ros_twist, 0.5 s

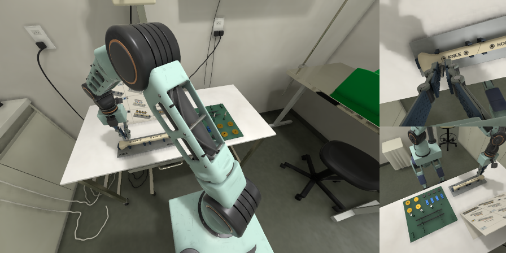R 464 341 880, 0 2 -100, -1 -100 -2, 12. Base. Camera -6 116 1421, 62 -16 -76, -26 -97 0

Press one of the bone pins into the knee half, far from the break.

twist: {linear: {x: -0.003, y: 0.000, z: -0.033}, angular: {x: 0.00, y: 0.00, z: 0.00}}
gripper: {position: 0.000}
cmd_vel: {linear: {x: 0.000, y: 0.000}, angular: {z: 0.000}}
